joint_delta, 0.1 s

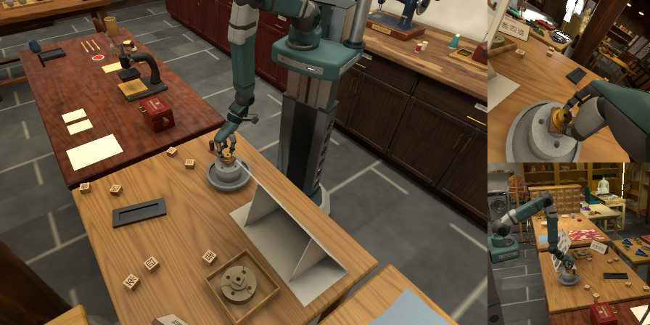R joints 6 58 124 -41 21, 518 -25 126, 9 21 -97, 92 -39 1, 11, tips 7 29 123, 20 66 126, 7 45 63. Torso joints 870. Base. Camera 1170 599 958, -55 -46 -70, -63 78 -1

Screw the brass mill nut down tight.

R501511491501510489t511523493i500474490m500500500 B500500500
